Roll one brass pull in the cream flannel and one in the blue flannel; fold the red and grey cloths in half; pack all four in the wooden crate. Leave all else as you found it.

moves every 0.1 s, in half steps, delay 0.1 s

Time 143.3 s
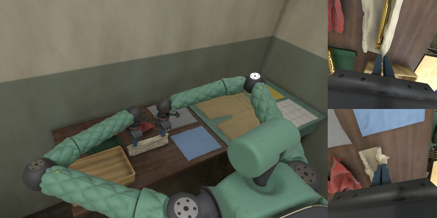C538 R514747494503600494548494413002e633656510 L475747473503600494548493412006e400686374

R485518530493500496500 L485516530491500496500
R485520532493500496500 L485518530491500496500
R486526528490500494500 L486524528491500496500
R488532526490500494500 L485532524491500496500
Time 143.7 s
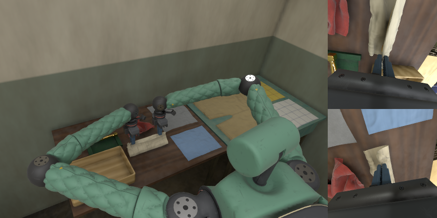C538 R510752502507599488548486413002e627662511 L471752480507599486547485413006e402689381

R491532521493500496500 L490534519493500496500e512518530
R495532514495500497500 L493532512495500497500e511514526
R498532509495500497500 L496530507496500499500
R499532506 L497532505496500499500
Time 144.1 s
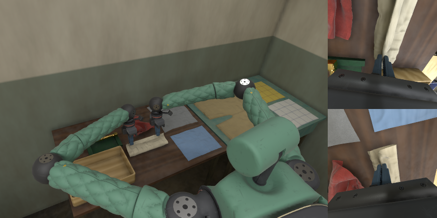C538 R508758505510598483547480414002e624667511 L469758484510598482547479414006e403691384

R501536504498500499500 L501534504496500499500
R501534504496500499500 L500536502498500499500
R502528501 L500528500498500499500
R502514500
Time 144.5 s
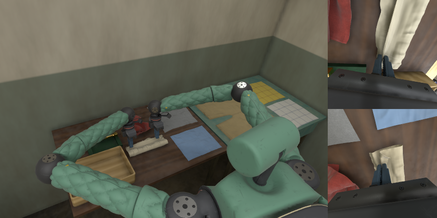C538 R507766506511597479547477415002e622673512 L468766485511597479546476415006e404694386

hold
R504496499
hold
L502498500
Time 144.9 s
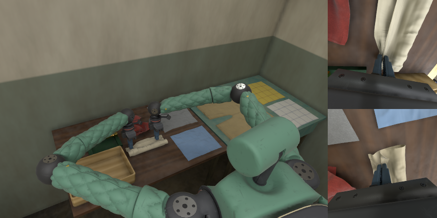C538 R507768506511597479547476415002e622674512 L468768485511597478546475415006e404695386

hold
R502496500500500498516 L502498500500500500512
R502494500 L502496500
hold
R502496500 L502496500
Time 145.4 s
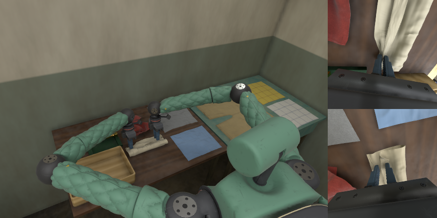C538 R507767507512597479547476415018e621674512 L468768485512597478546475415012e404695386

hold
hold
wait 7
R495496512505500503500 L497496511503500503500
R488496526507500504500 L490496525507500504500
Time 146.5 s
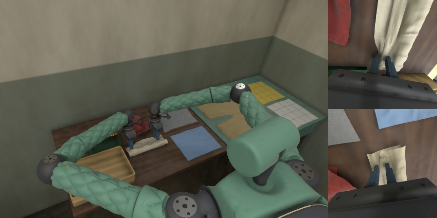C538 R507767507512597479547476415018e621674512 L468768486511597478546475415018e404695386

R485496530509500504500 L487496530509500504500
R488496526507500504503e481504497 L488496526509500504500
R490496519508500506500 L490496517507500504500
R495492512508500506504 L493492512508500506504
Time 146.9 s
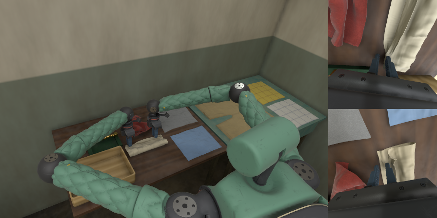C538 R504767513509598484547482414021e620673511 L465768491509598484547482414018e405695388

R499478504507500502500 L495480505510500506500e501490504
R502458500 L499462502512500507500
R503448497 L498448499514500507500
R505448495498500500508 L494442499512500507500
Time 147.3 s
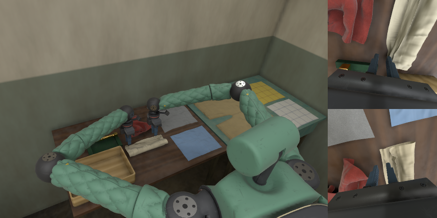C538 R503762514507599488548486413022e620670511 L464763493504599491548490413022e404692386

R502460485496500499500 L486448493507500504500
R498476474493500498507 L472456488505500503503
R492486459493500496500 L455462478
R490490449493500496507 L443464471502500501504
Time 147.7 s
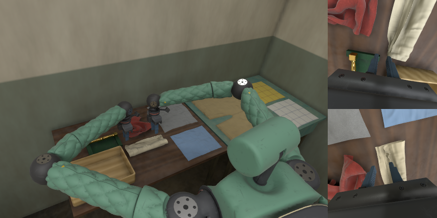C538 R503755510508598485547483414037e621667511 L459753491501600496548496412022e402689381

R488490443493500496500e476514496 L436466466504500501500e486488452
R489494445493500496500e466510494 L439470470505500503500
R487498448493500496500 L446472474
R487502454 L458478479502500501500
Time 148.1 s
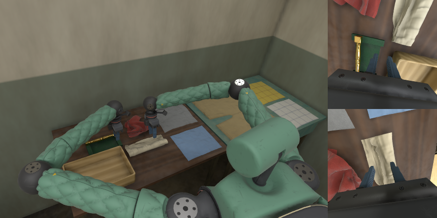C538 R500754499512597480547477415044e617667510 L446747485500600499548499412026e398686370

R487512456 L472486486
R487516456498500500500 L481488490
R487522454 L492490492
R486524458 L494492493
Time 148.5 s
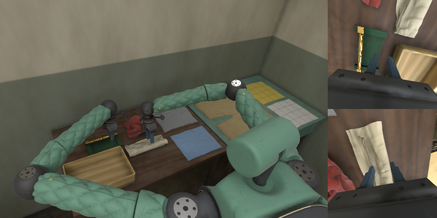C538 R496757490512597478547475415044e612668509 L440745483500600500548500412026e397685364

R491514473
R498502490
hold
hold
